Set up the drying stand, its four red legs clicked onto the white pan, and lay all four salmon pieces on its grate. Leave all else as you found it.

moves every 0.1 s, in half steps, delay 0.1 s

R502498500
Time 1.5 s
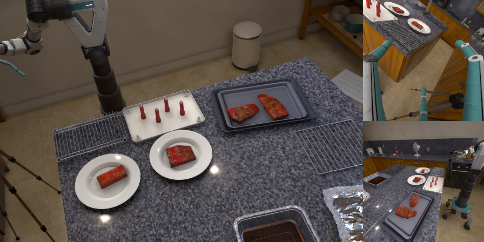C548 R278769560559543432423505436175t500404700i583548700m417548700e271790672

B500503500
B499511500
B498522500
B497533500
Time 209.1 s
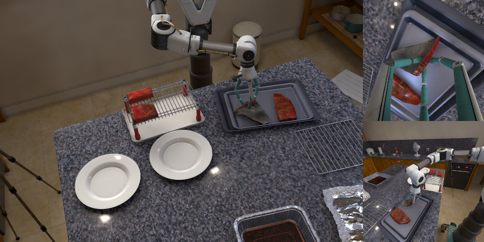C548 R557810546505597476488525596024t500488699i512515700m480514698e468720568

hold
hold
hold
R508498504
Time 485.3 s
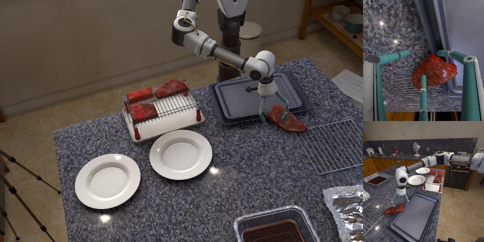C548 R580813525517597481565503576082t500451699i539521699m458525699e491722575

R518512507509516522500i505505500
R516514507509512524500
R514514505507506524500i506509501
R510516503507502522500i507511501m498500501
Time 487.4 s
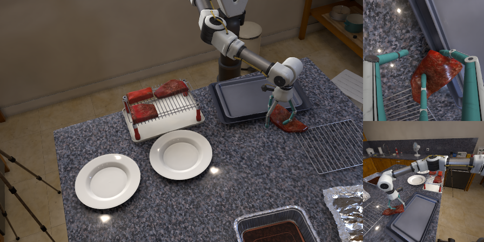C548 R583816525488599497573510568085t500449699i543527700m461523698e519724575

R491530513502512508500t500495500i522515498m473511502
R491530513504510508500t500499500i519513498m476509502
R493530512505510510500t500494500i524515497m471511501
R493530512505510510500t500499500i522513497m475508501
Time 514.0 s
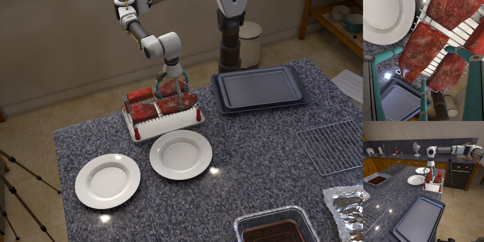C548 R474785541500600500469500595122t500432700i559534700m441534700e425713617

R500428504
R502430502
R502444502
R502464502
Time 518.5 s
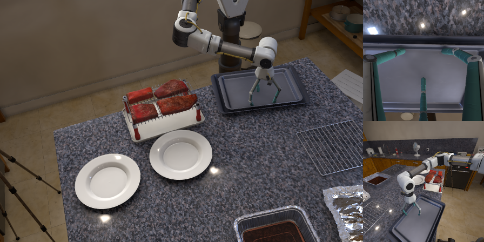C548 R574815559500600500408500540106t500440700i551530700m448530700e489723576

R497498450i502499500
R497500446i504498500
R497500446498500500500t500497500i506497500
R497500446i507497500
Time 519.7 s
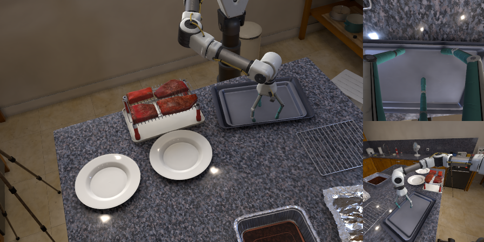C548 R572814534500600500408500539105t500440700i549529700m448530700e495725575

hold
Ri511501499
Rt500499499i512501499
R500496502
R499480510
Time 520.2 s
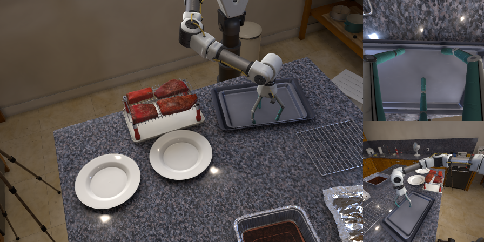C548 R572814533500600500408500538106t500439699i550529699m448530700e495725575

R497462520t500499500i514502499m498502500
R495444524498506498500t500493501i516505499m493504500
R493432522496514494500t500488501i510507500m489507500
R489422511491524490500t500484501i506508501m486508500
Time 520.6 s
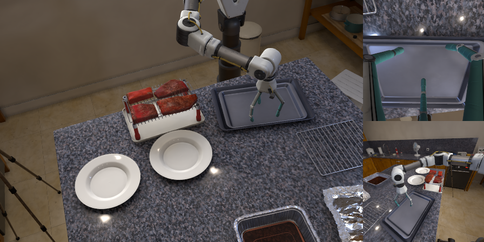C548 R572808535501600499408501540124t500434699i567533699m444532700e493722575

R486418501489534489500t500487500i502506501m488507500
R484414493489538487500
R485412491489540487500
R485412491487540487500
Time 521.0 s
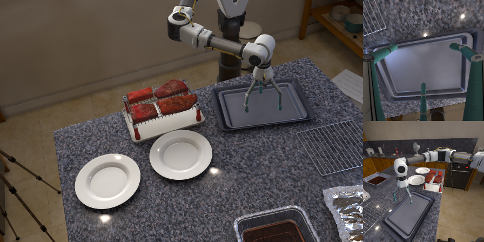C548 R569794534507599492419511557149t500419700i571541699m430540700e484716576

R485412491487542487500e461460512
R485412491487542487500
R485412489487542487500
R485414491487540487500
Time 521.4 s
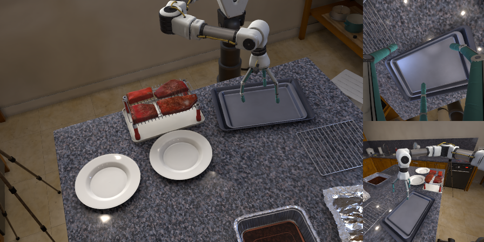C548 R567779532512598481437522574150t500419700i571541700m430540700e477709578

R485414491487540487500
R487418491489538487500
R490426493489534489500
R492440496491528490500
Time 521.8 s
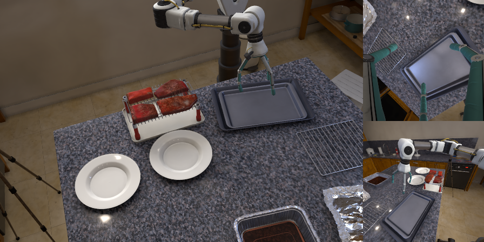C548 R564763528515594470461533586150t500419700i571541700m430540700e471702581

R496456498494520494500
R498474500496512496500
R500488500
hold
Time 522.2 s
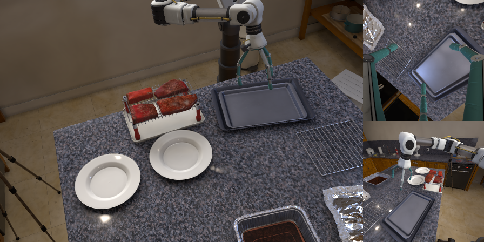C548 R563757527514593466470537588150t500419700i571541700m430540700e470700582

hold
hold
hold
hold
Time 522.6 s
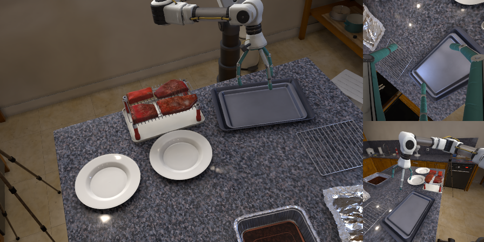C548 R563757527514593466471537588150t500419700i571541700m430540700e470700582

hold
hold
hold
hold
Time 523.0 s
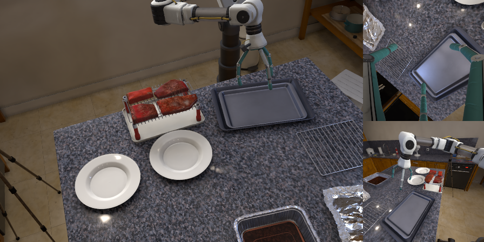C548 R563757527514593466470537588150t500419700i571541700m430540700e470700582

done
